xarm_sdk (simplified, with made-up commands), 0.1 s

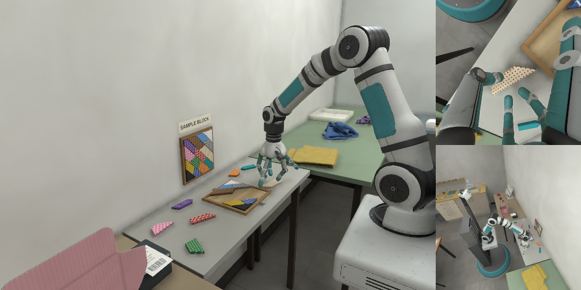R 517 -204 42, 0 0 -100, 97 -23 0, 40, tips 0 -27 146, 113 -36 129, 16 23 147, -16 23 147, -112 -36 130. Base. Camera 48 778 542, 57 -76 -32, -81 -59 -4
arm.set_servo_cartesian([516.5, -203.6, 41.9, 179.9, 0.1, 76.5])
arm.set_gripper_position(214)
arm.move_thumb(0.0, -27.4, 146.3)
arm.move_index(112.7, -36.5, 129.2)
arm.move_middle(16.2, 23.0, 147.0)
arm.move_ring(-16.3, 22.9, 146.8)
arm.move_little(-111.9, -36.3, 130.2)
base.move(0.0, 0.0, 0.0)

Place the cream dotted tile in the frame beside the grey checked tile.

arm.set_servo_cartesian([516.5, -203.9, 40.6, 179.9, 0.1, 76.5])
arm.set_gripper_position(219)
arm.move_thumb(0.0, -29.5, 146.8)
arm.move_index(113.0, -36.5, 128.8)
arm.move_middle(17.1, 24.0, 147.0)
arm.move_ring(-17.2, 23.8, 146.7)
arm.move_little(-113.2, -36.7, 128.7)
base.move(-0.2, 0.2, 0.0)
